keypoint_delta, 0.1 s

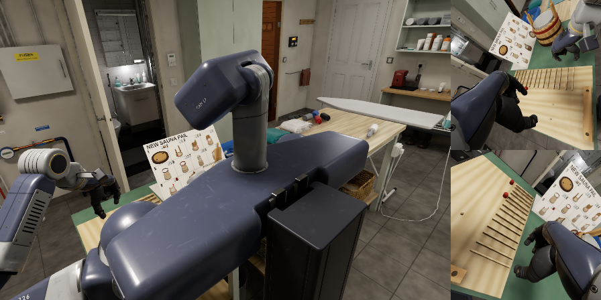R -159 618 685, 2 100 1, -58 0 82, 29, tips 15 16 124, 15 77 126, 6 44 74, -10 40 66, -22 39 60. L -349 451 561, 1 100 0, -21 1 -98, 29, tips 15 -16 124, 15 -77 125, 7 -44 74, -10 -40 66, -21 -39 59. Base. Camera 1645, -2 45 89, 100 4 0

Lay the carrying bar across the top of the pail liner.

R468520453512499512516499504t500500500i500499500m500500500r500500500l500500500 L500500499501500505499500496t500500500i500500500m500500500r500500500l500500500 B500500500
